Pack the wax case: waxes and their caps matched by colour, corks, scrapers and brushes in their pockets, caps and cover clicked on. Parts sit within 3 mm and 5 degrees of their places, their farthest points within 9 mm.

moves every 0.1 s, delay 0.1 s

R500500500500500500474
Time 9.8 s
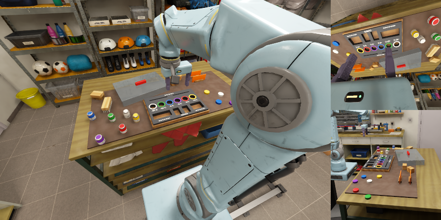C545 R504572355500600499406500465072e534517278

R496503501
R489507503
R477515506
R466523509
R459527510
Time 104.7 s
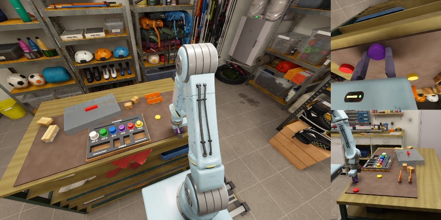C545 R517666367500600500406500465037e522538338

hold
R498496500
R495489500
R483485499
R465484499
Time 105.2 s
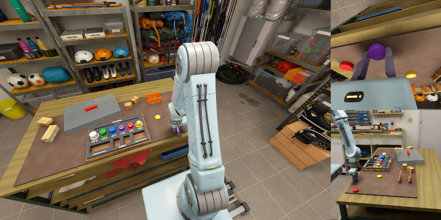C545 R513662367500600500406500465036e520535334

R451485500
R447486501
R447488500
R446489500
R446489500
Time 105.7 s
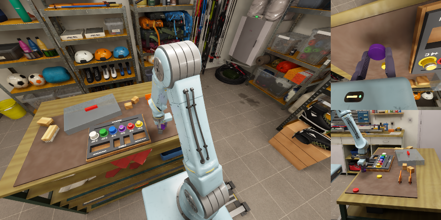C545 R485654367500600500406500465036e505534326

R446489500
R446489500
R447490500
R447490500
R446491500
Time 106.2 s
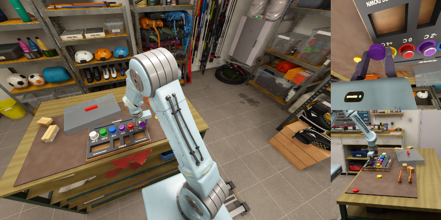C545 R455648367500600500406500465036e491538322

R447494500
R448498500
R455503500
R467509500
R480510500
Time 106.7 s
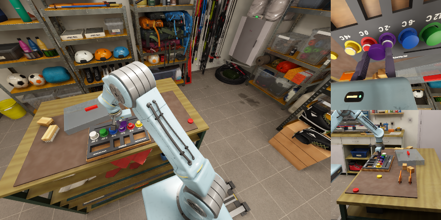C545 R430649366501600500406501465036e477547322

R491507500
R498504500
hold
hold
hold
hold
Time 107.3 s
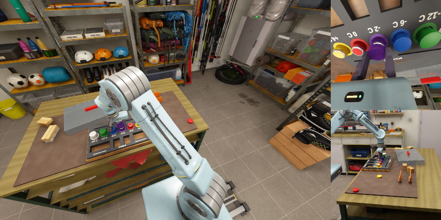C545 R427651366500600500406500465036e475549323

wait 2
R500502500
R499504500
R499505500
R500505500
R501505500
R500505500
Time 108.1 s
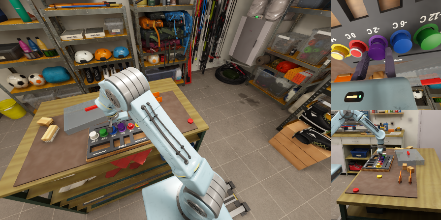C545 R427653366500600500406500465036e475550323

R500505500
R500505500
R500505500
R500505500
R500508500
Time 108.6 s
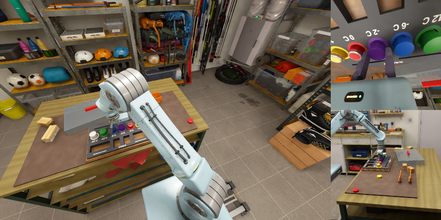C545 R427655367500600500406500465036e474551324

R500510500
R500512500
R500513500
R500515500
R500501500
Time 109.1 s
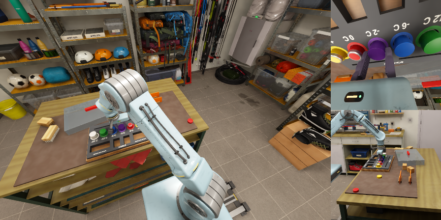C545 R427656367501600501406501465037e473552324

hold
hold
hold
hold
hold
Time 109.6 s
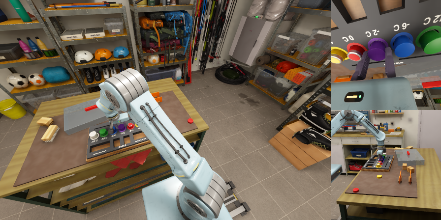C545 R427656366500600500406500465036e474551324

R500500500499500500510
R500500500499500500506
hold
hold
R500495500
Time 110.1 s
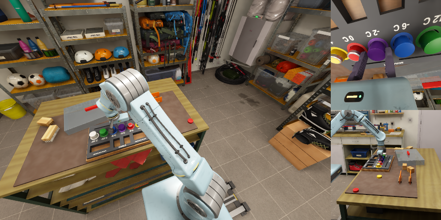C545 R427656366500600499406500465042e474551324

R500486500
R510480501500500500509
R529481504
R546485508
R553493509
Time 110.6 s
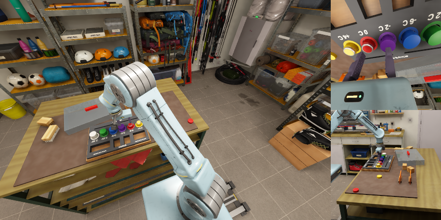C545 R439647368500600499406500465051e483543323

R553500509
R554503509
R554504509
R555505509
R555505509
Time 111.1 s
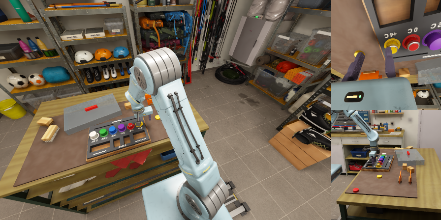C545 R468648374500600499406500465051e499537326

R555505509
R553504509
R553505509
R554505509
R554504509
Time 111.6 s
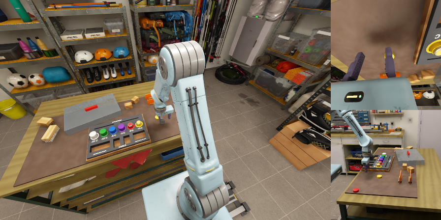C545 R499651379500600499406499465051e514535331

R554504509
R554506508
R553507508
R552509509
R544511508
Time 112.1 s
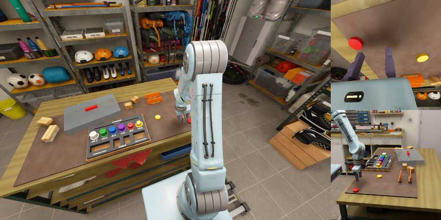C545 R528654384500600499406499465051e530536336

R534512506
R522510504
R510507502
R503504500
hold
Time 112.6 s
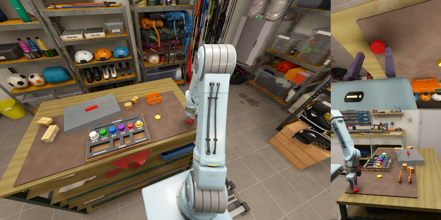C545 R539659386500600499406499465051e536539341

hold
hold
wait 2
R500505503
R500510505
R500513506
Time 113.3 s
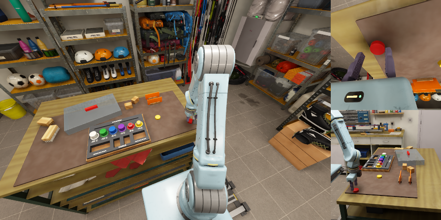C545 R539661387500600499406499465051e536541343

R501513504
R501511502
R500507501
hold
hold
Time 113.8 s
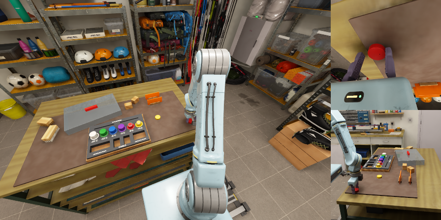C545 R539666388500600499406499465051e536544346

R500500500500500500477
hold
hold
hold
hold
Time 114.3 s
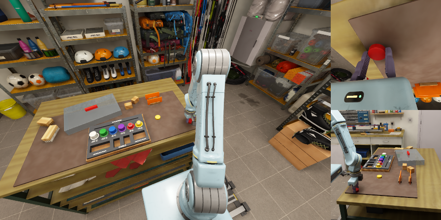C545 R539666388500600499406499465037e536544346

hold
R500499500
R497493499500500500490
R490487498
R474485496
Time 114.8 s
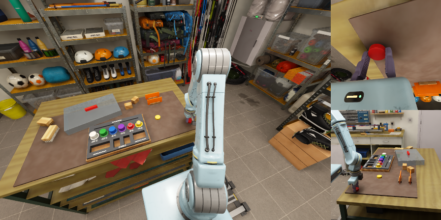C545 R537663388500600499406499465036e535542344

R458486494
R450488492
R448490491
R447492491
R447492492
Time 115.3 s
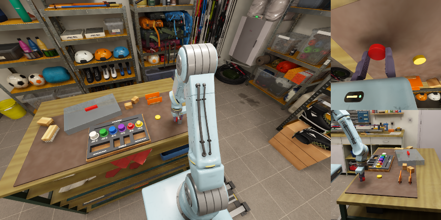C545 R511657383500600499406500465036e519538337

R447492492
R448492492
R448492492
R448492492
R448493492
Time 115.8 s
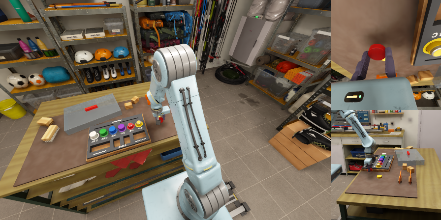C545 R482652378500600499406500465036e504538331

R447493491
R447493491
R448493492
R449495492
R451498492
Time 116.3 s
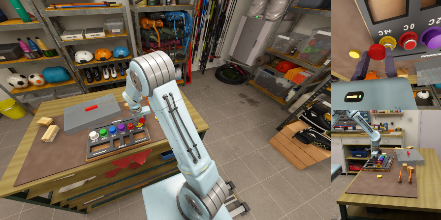C545 R453649373501600499406500465036e489541326

R461503494
R473506496
R485506498
R494503499
hold
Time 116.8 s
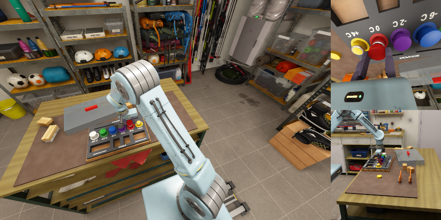C545 R440651371500600499406500465036e482546325

hold
R500501500
hold
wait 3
R501502500
R501504500
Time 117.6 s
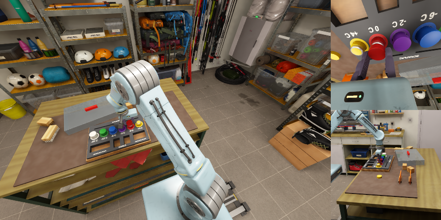C545 R440651371500600499406500465036e482546326

R500505500
R500505500
R500505500
R500505500
R500505500
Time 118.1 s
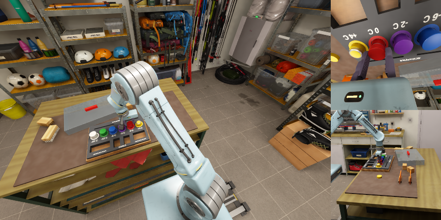C545 R440654371500600499406500465036e481547327

R500505500
R500505500
R500507500
R500509500
R500511500
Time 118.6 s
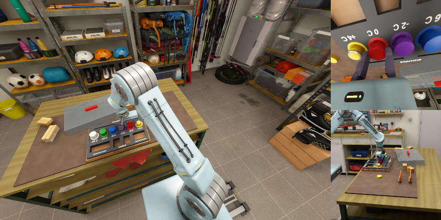C545 R440655371501600499406500465036e480548327

R500512501
R500515501
R499501501500500500500
R500501500
R500501500499500501500
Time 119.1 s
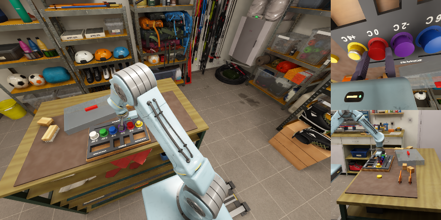C545 R440655371501600500406501465036e480548326

hold
hold
hold
R501501500500500500510
R501501500500500500507
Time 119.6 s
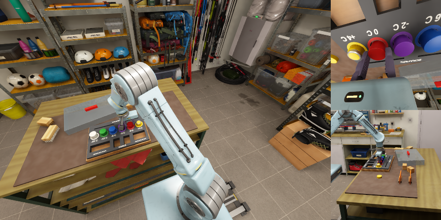C545 R440655371500600499406500465036e480548327

hold
hold
R500499500
R499492499
R502484501500500500509
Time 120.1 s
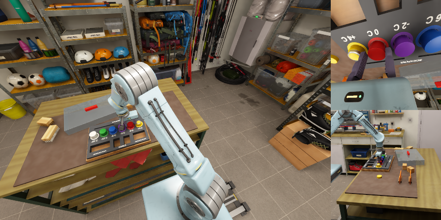C545 R440654371500600499406500465043e481547326

R516482508
R531484517
R541493522
R545503524
R546509525
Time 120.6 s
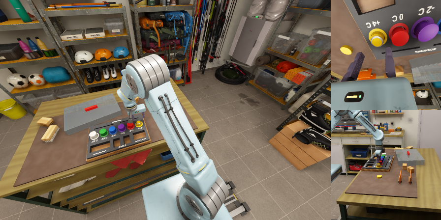C545 R457649380500600499406500465052e491543330

R546511525
R544514523
R540516521
R531516517
R521514511
